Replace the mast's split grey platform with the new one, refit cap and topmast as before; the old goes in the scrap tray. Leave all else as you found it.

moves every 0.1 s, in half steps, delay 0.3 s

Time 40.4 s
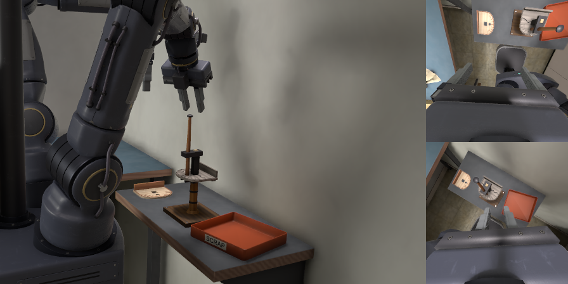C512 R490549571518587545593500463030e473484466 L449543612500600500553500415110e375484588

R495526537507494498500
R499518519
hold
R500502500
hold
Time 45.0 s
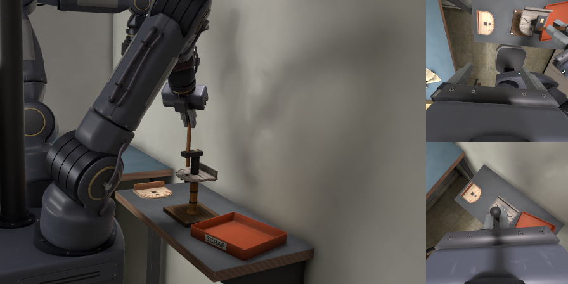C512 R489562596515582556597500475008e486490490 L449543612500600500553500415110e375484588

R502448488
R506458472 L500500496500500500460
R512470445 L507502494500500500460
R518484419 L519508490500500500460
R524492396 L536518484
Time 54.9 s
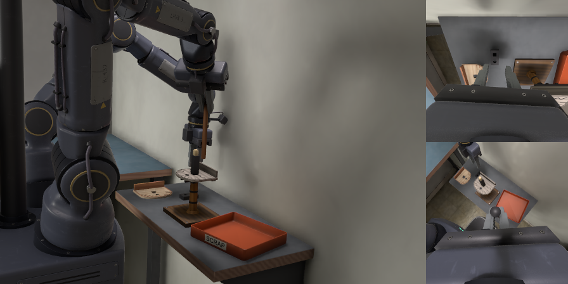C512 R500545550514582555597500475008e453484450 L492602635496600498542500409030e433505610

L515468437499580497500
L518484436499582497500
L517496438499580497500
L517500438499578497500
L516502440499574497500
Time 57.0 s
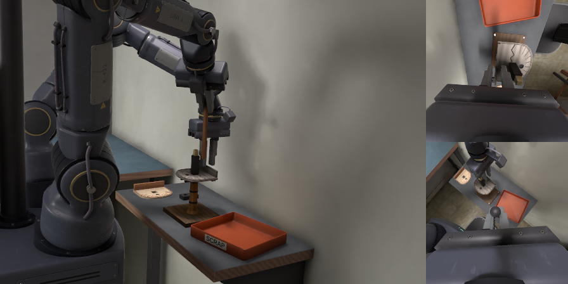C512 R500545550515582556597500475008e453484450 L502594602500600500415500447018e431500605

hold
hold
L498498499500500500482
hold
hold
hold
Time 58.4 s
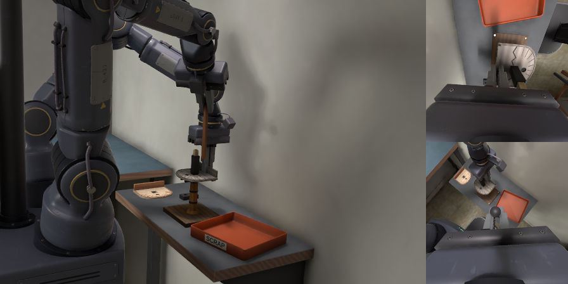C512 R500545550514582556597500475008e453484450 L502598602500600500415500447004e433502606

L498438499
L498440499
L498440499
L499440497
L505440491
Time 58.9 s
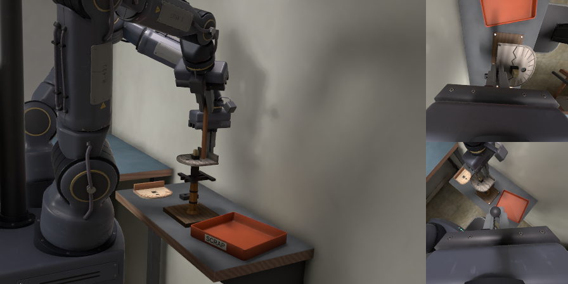C512 R500545550515582556597500475008e453484450 L502585602500600500415500447004e429499604

L514444480
L527464461
L542488445
L556520429
L564542419
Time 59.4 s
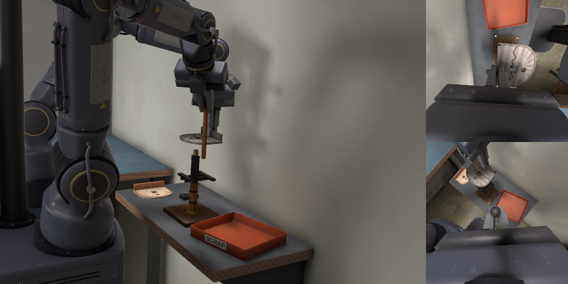C512 R500545550515582556597500475008e453484450 L504570600500600500415500447004e427496601

L566558416
L563568417
L557582427
L550594435
L540602451
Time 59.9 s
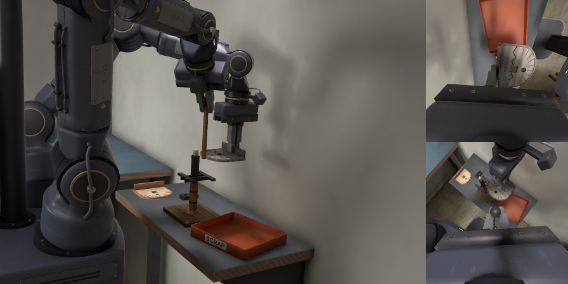C512 R500545550515582555597500475008e453484450 L520579580499600500415499447004e443502594

L529604464
L514590480
L506576489
L501552496
L498530499498500499500
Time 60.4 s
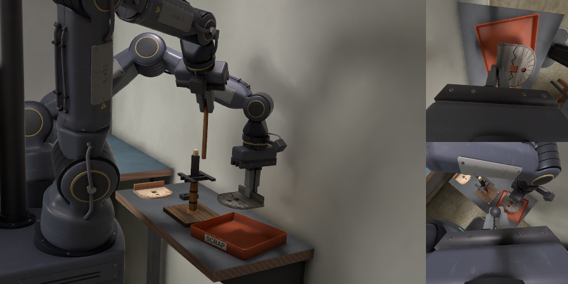C512 R500545550515582556597500475008e453484450 L531605566499600500415499447004e460517585

L497512501
L497502501
hold
hold
L497506501
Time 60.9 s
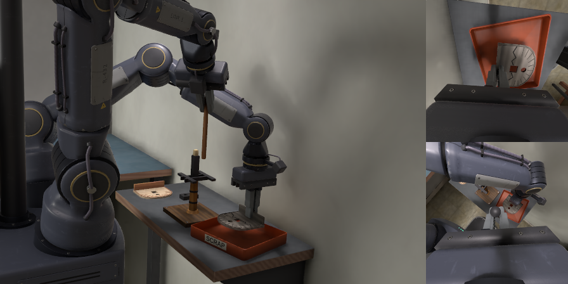C512 R500545550514582556597500475008e453484450 L532616565500600499415499447004e464523584

L497516501502500501500
L496530500
L496538499
L497538501
L497530501
L498520499
L498510499
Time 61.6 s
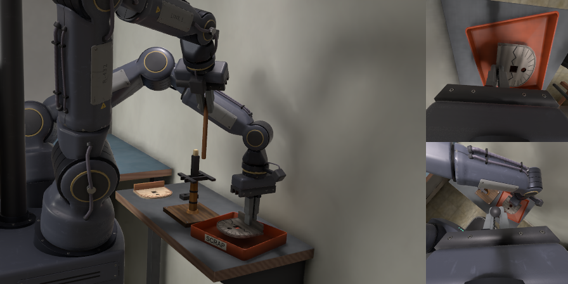C512 R500545550514582556597500475008e453484450 L532622565499600500415499447004e466526584

L497504501
hold
hold
hold
L498498499500500500514
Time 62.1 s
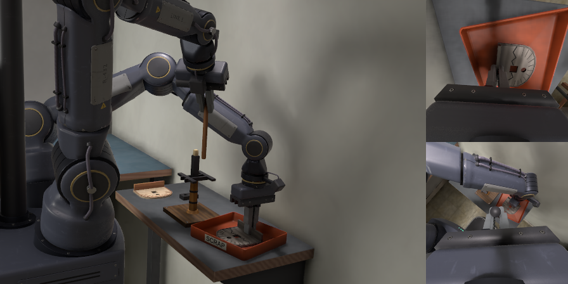C512 R500545550514582556597500475008e453484450 L532627565499600500415499447004e467529584

hold
hold
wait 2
L497500501
L497498501
L497490501
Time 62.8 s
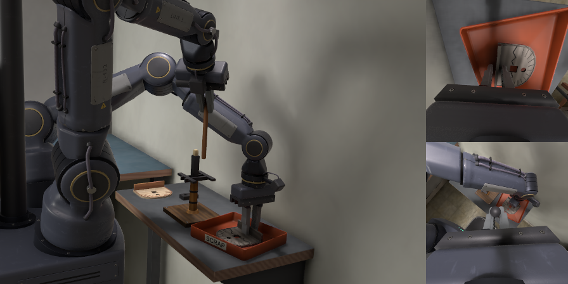C512 R500545550514582556597500475008e453484450 L532627565499600500415499447018e467529584

L497476501
L498454499
L497432501500500500504
L494412504500498500500
L490398509500494500500
L483392517500490500500
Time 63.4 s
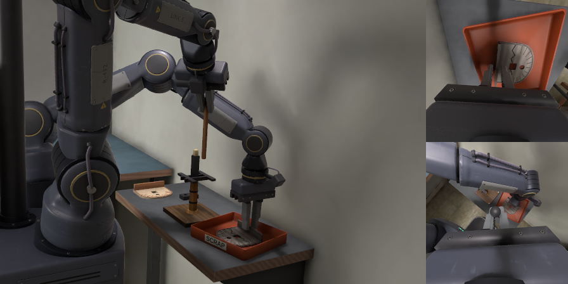C512 R500545550514582556597500475008e453484450 L532622565499600500415499447018e466526584

L474396524500488500500
L463400537500482500500
L455408547500474500500
L445422561500468500500
L435434570500464500500
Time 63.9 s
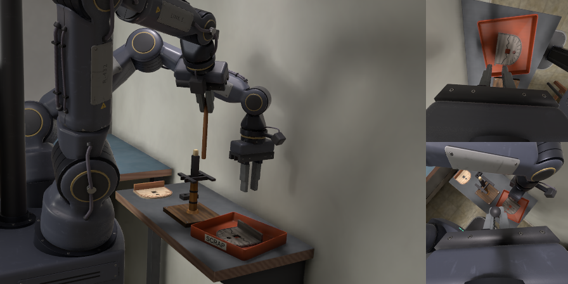C512 R500545550514582556597500475008e453484450 L529596569500600500419500442022e456513586

L426448579500458500500
L422464584500454500500
L418478587499454502500
L417490591499452502500
L417500591500452500500
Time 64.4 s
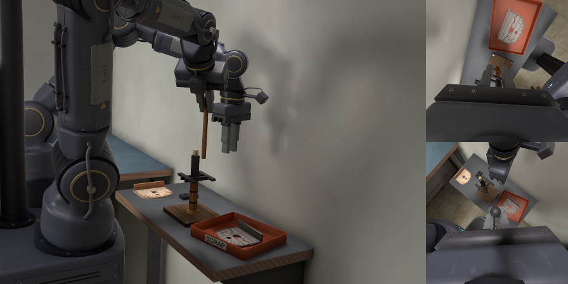C512 R500545550514582556597500475008e453484450 L514577585500600500440500420022e438498593

L417508591502452501500
L414514592502450501500
L418520589500452500500
L418526589500454500500
L418534587500454500500
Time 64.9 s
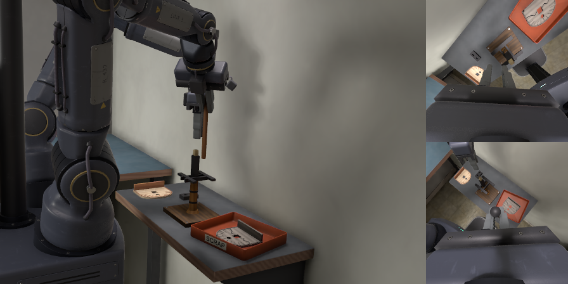C512 R500545550514582556597500475008e453484450 L492575609500600500481500402022e418491599

L421546586500454500500
L425558581500456500500
L432572573502460501500
L440582563502466501500
L451594550500474500500
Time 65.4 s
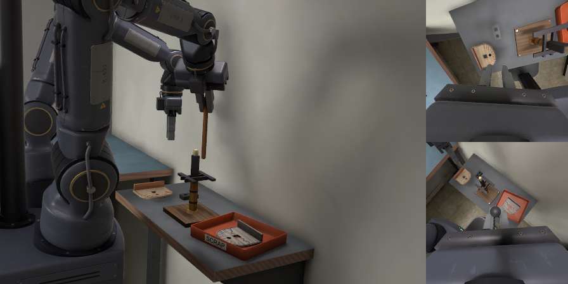C512 R500545550514582556597500475008e453484450 L470583633501600499524499403022e407490603

L466596534500482500500
L480590520502488501500
L490572509502494501500
L495548502
L498526499
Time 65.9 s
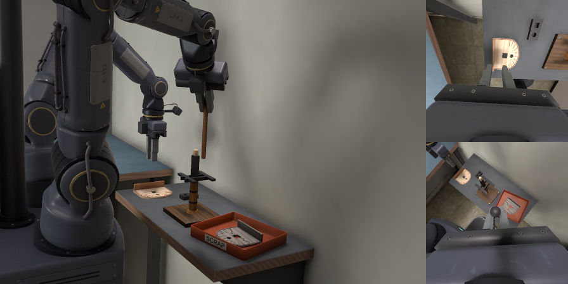C512 R500545550515582556597500475008e453484450 L456606649500600499551499414022e411496612

L499512497
L498502499
hold
hold
L501498498
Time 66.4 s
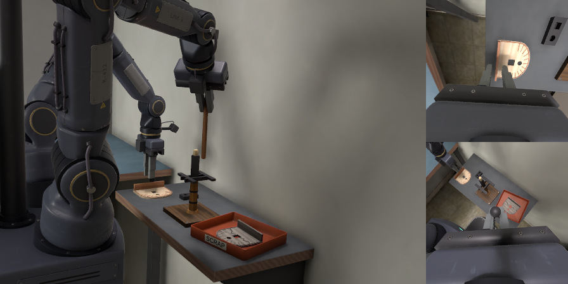C512 R500545550515582555597500475008e453484450 L455619650500600500553500415022e416501616

hold
hold
L501498498
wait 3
L499506497
L499516497
L499530497
L500538500
L500532500
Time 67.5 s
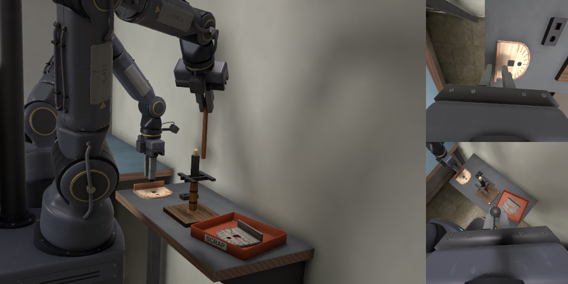C512 R500545550515582555597500475008e453484450 L455620650500600500553500415022e416502616

L500520500
L499510497
hold
hold
L498498499500500500478
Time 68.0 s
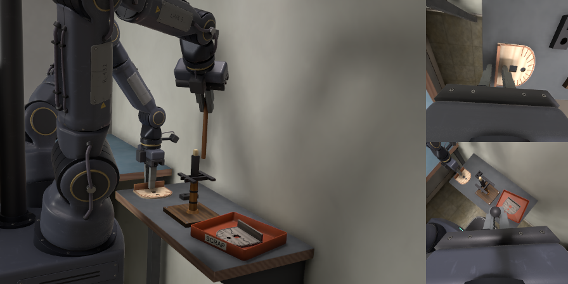C512 R500545550515582555597500475008e453484450 L455628650500600500553500415022e420506620

hold
hold
L499498497
hold
hold
hold
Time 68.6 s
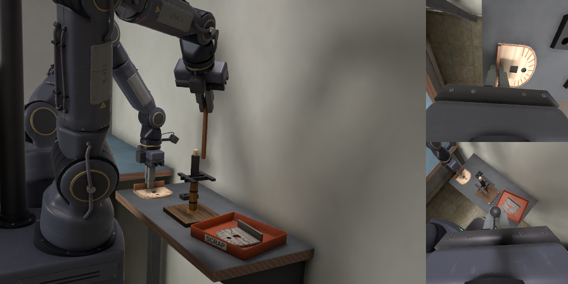C512 R500545550515582555597500475008e453484450 L455628650500600500553500415004e420506620

hold
hold
hold
L498498499
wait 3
L498488499
L499474497
L501452496501502498500
L505434493500506500500
L512416485500514500500
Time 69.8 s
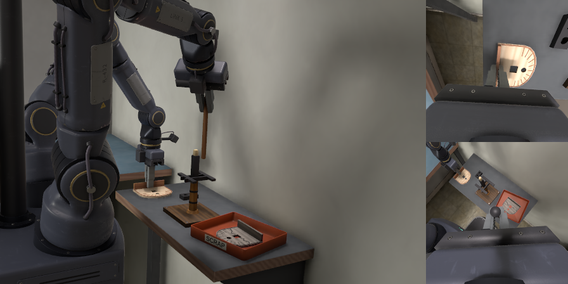C512 R500545550515582555597500475008e453484450 L455626650500600500553500415004e419506619

L522406476500522500500
L533400463500532500500
L541404453500540500500
L551410444500550500500
L557416438499556502500
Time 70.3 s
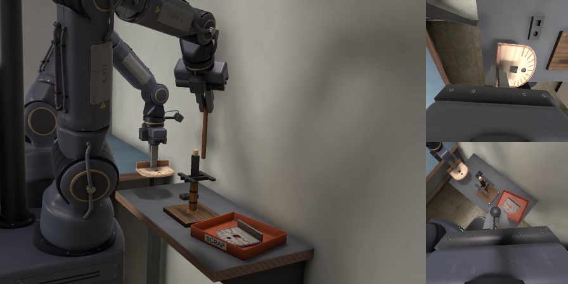C512 R500545550515582555597500475008e453484450 L459606647500600500542500409004e412497612

L564420432499562502500
L567426429500566500500
L572430422498572499500
L573436420498574499500
L575442419500574500500
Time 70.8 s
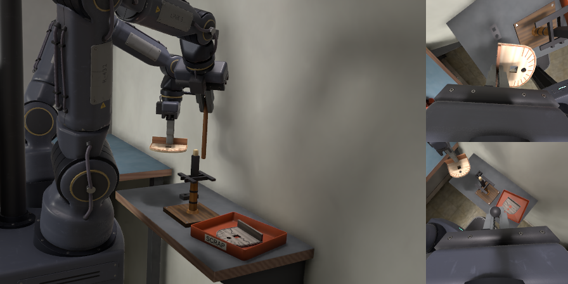C512 R500545550515582555597500475008e453484450 L474584631500600500493500400004e409491604

L572452422500572500500
L564470432500562500500
L553488443500552500500
L540512457500540500500
L526530471499526497500
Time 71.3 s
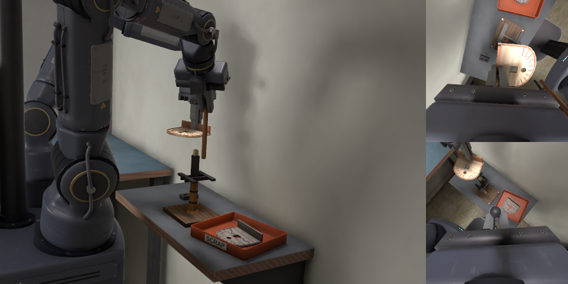C512 R500545550515582555597500475008e453484450 L494569610499600500432500427004e417492601

L510532485499514497500e515514510
L501524496
L498512499500500500500
hold
hold
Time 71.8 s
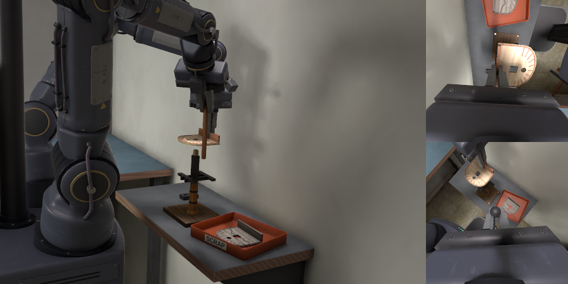C512 R500545550514582555597500475008e453484450 L502573602500600500415500448004e425495601

hold
L497506501
L497514501
L497524501
L498530499
L498528499
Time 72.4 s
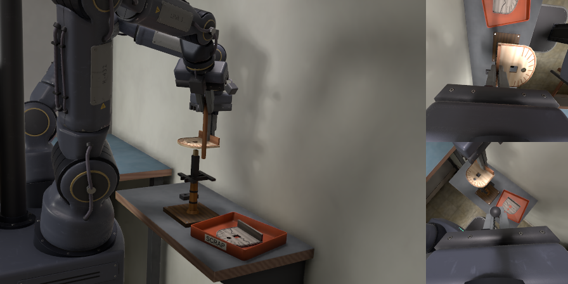C512 R500545550515582556597500475008e453484450 L502575602500600500415500447004e426496602

L498524499
L498520499
L498520499
L498524499
L498534499
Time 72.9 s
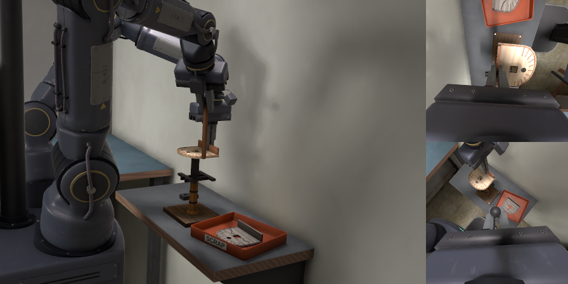C512 R500545550514582556597500475008e453484450 L502582602500600500415500447004e428497603

L498540499
L498544499
L498536499
L496528499
L498516499
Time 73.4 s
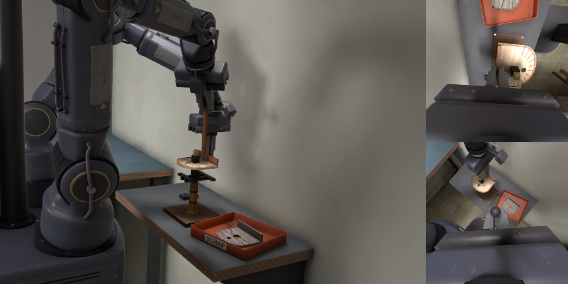C512 R500545550515582556597500475008e453484450 L502591602500600500415500447004e430500604

L498510499
hold
hold
hold
L498500499500500500514
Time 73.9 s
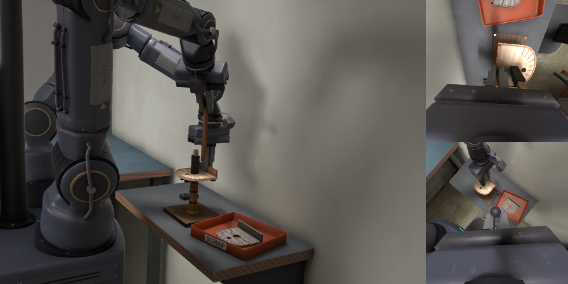C512 R500545550515582556597500475008e453484450 L502598602500600500415500447004e433502605

hold
hold
hold
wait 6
L498492499
L498482499
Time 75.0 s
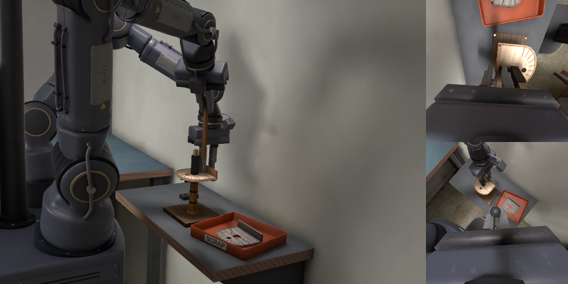C512 R500545550514582556597500475008e453484450 L502598602500600500415500447018e433502605

L499472497
L498466499500498500500
L496466505500490500528
L494472517500478500500
L489478530500464500500
L486482542500448500500
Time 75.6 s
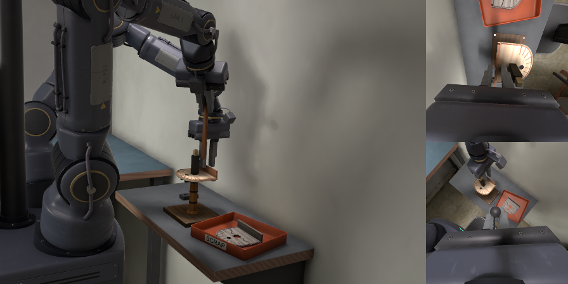C512 R500545550515582556597500475008e453484450 L502593602500600500415500447018e431500604

L483484551500434500500
L482486555500426500500
L480488559500424500500
L479492561500422500500
L479502561500420500500
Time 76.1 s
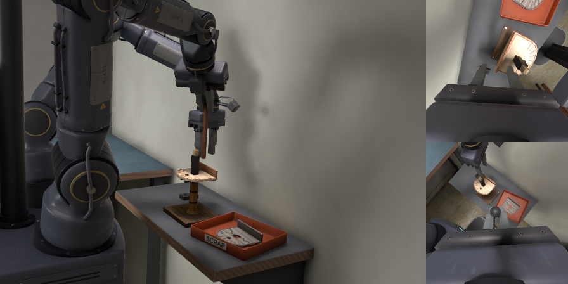C512 R500545550514582556597500475008e453484450 L499587611500600500442500418046e427498604

L479518561502422501500
L480542559502426501500
L483570551500434500500
L487592540501446498500
L490604526501464498500
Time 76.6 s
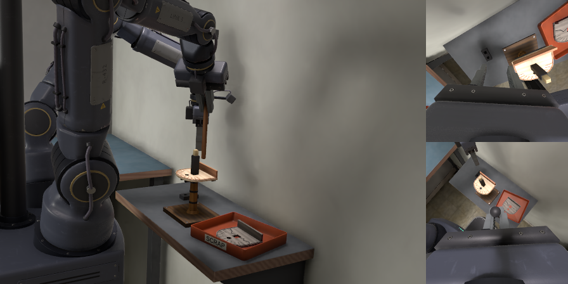C512 R500545550515582556597500475008e453484450 L494588627500600500510500401046e426498605

L493600514500478500500
L495586507500490500500
L497562503
L498542499
L498522499
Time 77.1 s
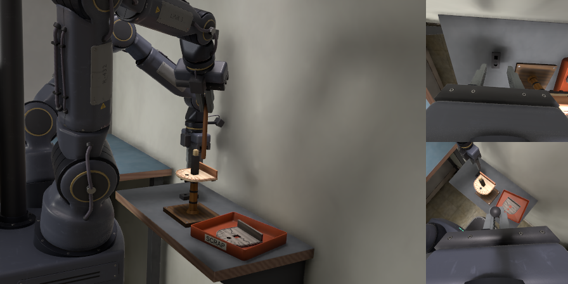C512 R500545550515582556597500475008e453484450 L491612637500600499552500414046e434506610

hold
L498500499500498500500
hold
hold
L499504497
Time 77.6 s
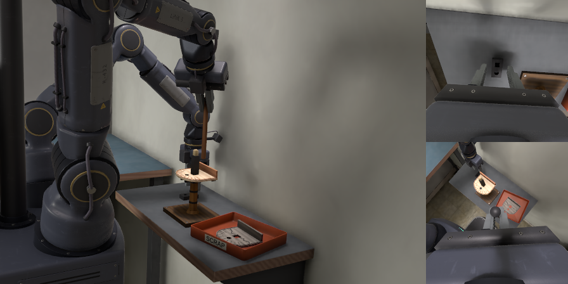C512 R500545550515582556597500475008e453484450 L491622638500600500552500415046e438511612

L499512497
L499524497
L498530499
L498524499
L498516499
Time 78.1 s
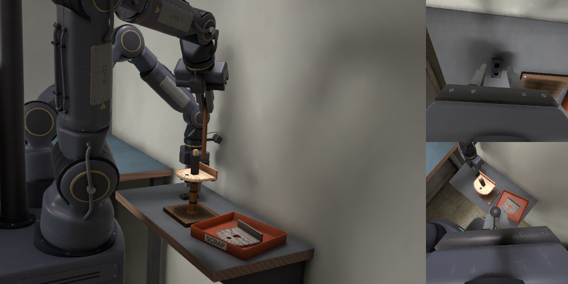C512 R500545550515582556597500475008e453484450 L491623637500600499553500415046e438512613

L498508499
hold
hold
L499498497502500501460
L501498498502500501460
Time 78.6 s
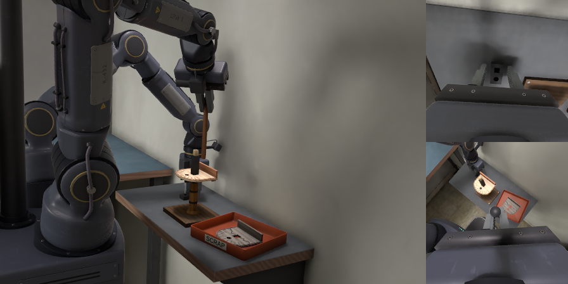C512 R500545550515582556597500475008e453484450 L491629637500600500553500415046e441515614

L500498500500500500460
L498498499500500500461
hold
hold
hold
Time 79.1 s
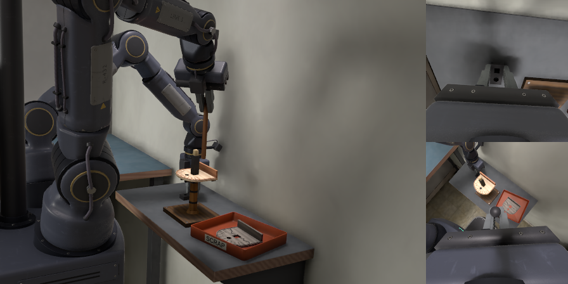C512 R500545550515582556597500475008e453484450 L491629637500600500553500415027e441515613

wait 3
L498488499
L498476499
L499454497
L500432494
L501410485
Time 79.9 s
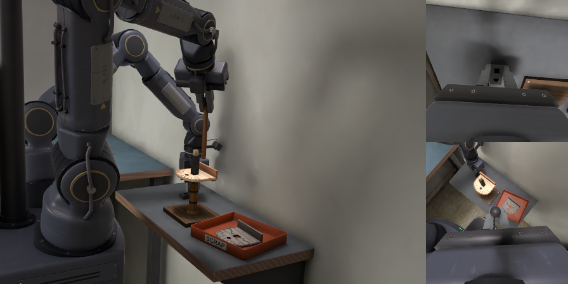C512 R500545550514582555597500475008e453484450 L491628637500600500553500415027e441515613

L500400477
L500394461
L500396449
L500400436
L502404426
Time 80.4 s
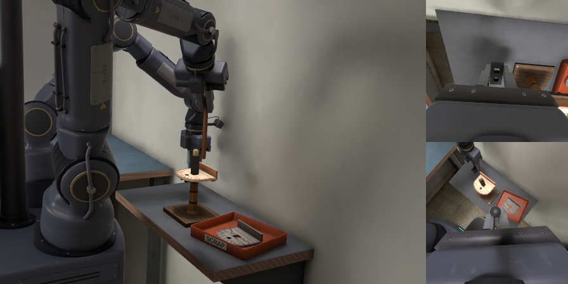C512 R500545550514582555597500475008e453484450 L491607634500600500553500415027e434505608

L504412416
L504420410
L503432412
L502448420
L501472434
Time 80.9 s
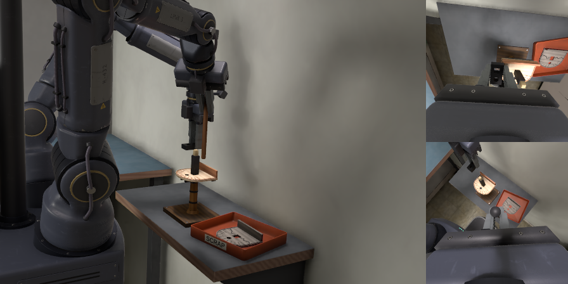C512 R500545550514582555597500475008e453484450 L492582615500600500553500415027e424492597

L499496452500502500500
L499514474
L499520491
L498514499
hold
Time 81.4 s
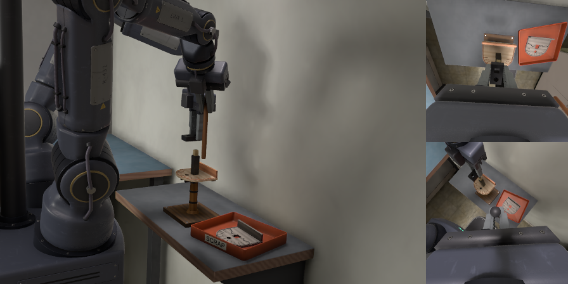C512 R500545550514582556597500475008e453484450 L493574597500600501553501415027e420488590

hold
L498504499
L498510499
L497516501
L499518502500498500500
L498516499
